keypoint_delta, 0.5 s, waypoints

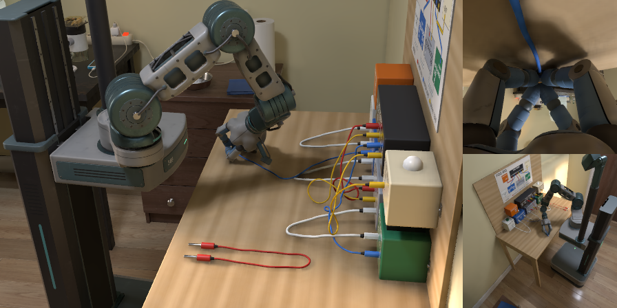R -35 750 1476, -42 67 61, -85 -52 -2, 3, tips 0 -14 152, 15 0 154, 0 8 150, -8 0 150. Base. Camera 1551, -2 47 88, 100 5 0

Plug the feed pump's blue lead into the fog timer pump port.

R506457481516499510524503514t500511495i479500487m500486492r514500492 B500500500
